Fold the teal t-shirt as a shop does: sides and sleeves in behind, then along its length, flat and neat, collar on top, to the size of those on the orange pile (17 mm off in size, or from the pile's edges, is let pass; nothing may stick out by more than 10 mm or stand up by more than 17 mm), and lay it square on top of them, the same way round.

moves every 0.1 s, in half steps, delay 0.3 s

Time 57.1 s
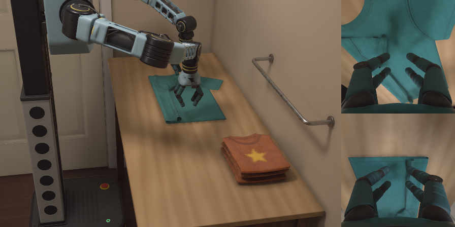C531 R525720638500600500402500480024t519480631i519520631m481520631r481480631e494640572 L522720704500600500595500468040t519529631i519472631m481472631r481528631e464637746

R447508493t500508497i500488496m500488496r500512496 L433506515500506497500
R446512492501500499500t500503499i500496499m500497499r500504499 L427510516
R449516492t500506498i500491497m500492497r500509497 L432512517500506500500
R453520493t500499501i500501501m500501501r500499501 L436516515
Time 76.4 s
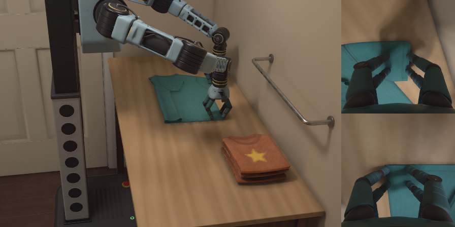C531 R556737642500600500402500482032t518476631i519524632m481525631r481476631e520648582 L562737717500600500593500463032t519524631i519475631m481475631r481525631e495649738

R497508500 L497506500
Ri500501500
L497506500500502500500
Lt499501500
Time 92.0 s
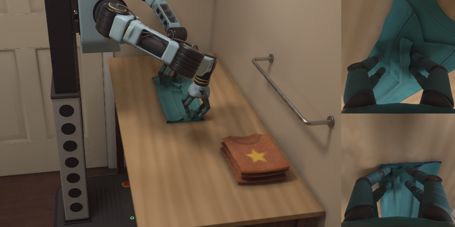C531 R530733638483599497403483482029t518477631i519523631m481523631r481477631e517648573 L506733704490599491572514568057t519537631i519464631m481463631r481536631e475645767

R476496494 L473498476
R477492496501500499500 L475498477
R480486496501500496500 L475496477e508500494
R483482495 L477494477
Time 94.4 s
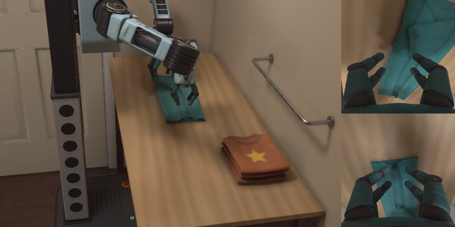C531 R521717634499600500400499495029t518477631i519523631m481523631r481477631e513640561 L499717691500600499588501548057t519537631i519464631m481463631r481536631e482640763

hold
hold
hold
R497498500500504500500t500493500i500508500m500507500r500493500 L503498497500502500500t500495500i500505500m500505500r500495500
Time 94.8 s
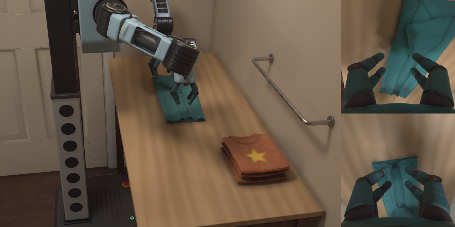C531 R521716634500600500400500496029t518477631i519523631m481523631r481477631e513639561 L499716691500600500589500546057t519537631i519464631m481463631r481536631e482639763

R494498500500510500500 L510498495500506500500
R490498499500516500500 L518496492500512500500t500495500i500505500m500505500r500495500
R489500498500522500500i500503500 L526494489500518500500i500504499m500504499r500496499
R486500498500530500500 L533492484500522500500t500492499i500513498m500513498r500487498e523488477
R483502498500534500500 L540492479501526499500t500497499i500505499m500505499r500496499
R483502498500536500500 L544492478501528499500t500501500i500499501m500499500r500501501
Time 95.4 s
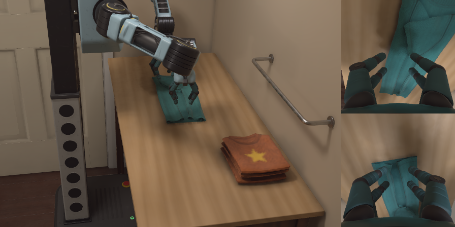C531 R520716634500600500400500501043t518471631i519530631m481529631r481471631e513640561 L501716690500600500590500543047t519532631i519468631m481468631r481531631e483639761

R483502498500538500500 L545494476500530497500t500503500i500495501
R483502498500538500500 L543494476499532499500
R483502498500536500500 L543494476499532499500
R482502500500536500500 L541494475500532500500
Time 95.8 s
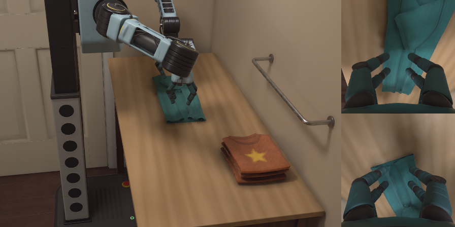C531 R518716634500600500402500519044t518470631i519530631m481530631r481470631e512641560 L508715687500600500595500530040t519529631i519473631m481473630r481527630e488637757

R484502500500534500500 L540496474500532500500r500501500
R484504500500534500500 L538496472500534500500
R484504500500534500500 L537496471499534499500
R484504500500534500500 L535496472500534497500
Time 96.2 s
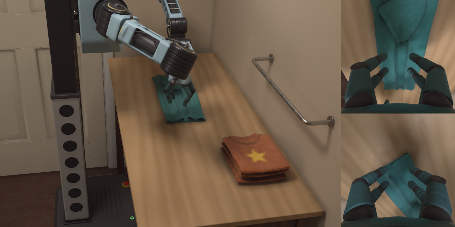C531 R515717633500600500409500541044t518470631i519530631m481530631r481470631e511642560 L516714683500600500599500511043t519530631i519471631m481470631r481529631e491637752

R486504501500532500500e500502500 L531498471500534497500
R486504501500532500500 L529498470500534497500
R487506502500530500500 L528498469499534499500
R489506501500530500500 L525498469500534500500
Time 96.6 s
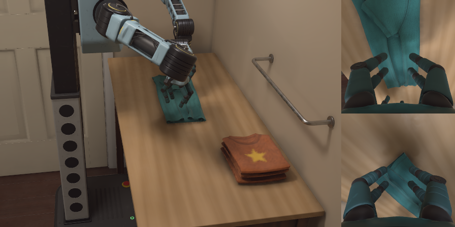C531 R513718633500600500418500557044t518470631i519530631m481530631r481470631e511644559 L521714679500600500600500492043t519530631i519471631m481470631r481530631e494637747

R490506502500528500500 L522498469500536500500
R490506502500528500500 L519500466500536500500
R490506502500526500500 L518500465499538499500
R492506500500526500500 L516500464499540499500
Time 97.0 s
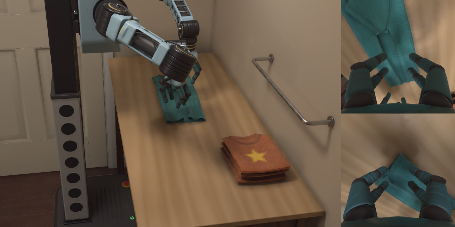C531 R512719633500600500427500568044t518470631i519530631m481530631r481470631e511644560 L525714674500600500597500476043t519530631i519471631m481470631r481530631e497637741

R493506502500524500500 L516502461499540499500
R493506502500524500500 L516504458500542497500
R495508503500524500500 L516506458500544497500
R495508503500524500500 L516508455500546497500
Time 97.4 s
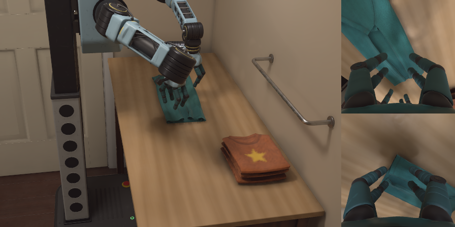C531 R511720633500600500437500578044t518470631i519530631m481530631r481470631e510646560 L529714669499600500590501456043t519530631i519471631m481470631r481530631e499638735

R495510503500522500500 L516510455500546500500
R495510503500522500500 L514512454500546500500
R495512503500522500500 L514512454499546499500
R495512506500522500500 L513514455499546499500
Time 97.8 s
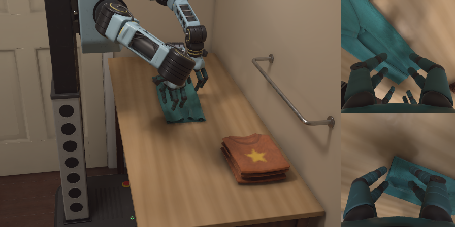C531 R510721634500600500449500586044t518470631i519530631m481530631r481470631e510647560 L532715661500600500575500434043t519530631i519470631m481470631r481530631e501639727

R495514506500520500500 L513514458499546499500
R495514506500520500500 L512516460499544499500
R495514506500520500500 L510518461499542499500
R495516506500518500500 L509520463499538499500
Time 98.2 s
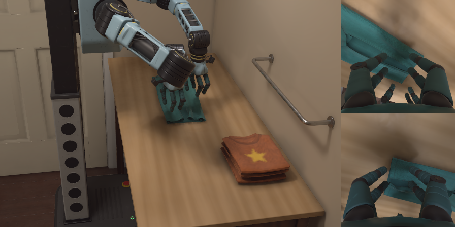C531 R510723634500600500458500591044t518470631i519530631m481530631r481470631e510649561 L534717654500600500558500419043t519530631i519470631m481470631r481530631e501640719

R495516506500518500500e503506508 L508520464500536497500
R495518506501516499500 L507522468500532497500
R495518506501516499500 L505522473500528497500
R495518506500516500500e492522503 L501528477500524500500
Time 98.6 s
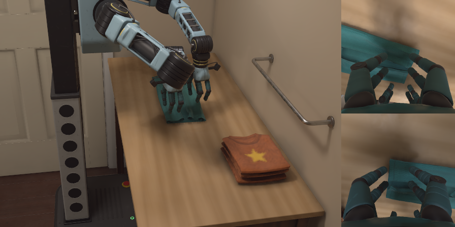C531 R509726635499600500468500595044t518470631i519530631m481530631r481470631e510651562 L536720648500600500539500408043t519530631i519470631m481470631r481530631e501643711

R495518506500516500500e483534501 L499532480500520500500
R498516506500514500500e479538500 L496538483500516500500
R496516504500512500500e477538499 L495536488499512499500
R497512503e479532500 L495532490499510499500
